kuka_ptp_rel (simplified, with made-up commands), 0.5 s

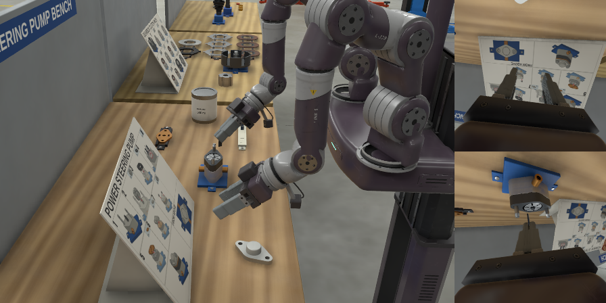R joints 9 19 47 117 -37 -53 -3, 439 -140 128, 67 38 -64, -50 87 -1, 1. L joints 24 9 50 123 -33 -51 -2, 414 246 149, 75 -13 -65, 17 99 0, 52. Torso joints 869. Base. Camera 392 1104 729, 2 -89 -46, -100 -3 2

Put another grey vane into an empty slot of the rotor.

R: PTP_REL {A1 -2.90, A2 3.21, A3 1.82, A4 -3.02, A5 3.28, A6 -1.83, A7 -1.38}
R: GRIP(0.0)
L: PTP_REL {A1 0.19, A2 -0.02, A3 0.04, A4 0.06, A5 -0.17, A6 -0.10, A7 -0.04}
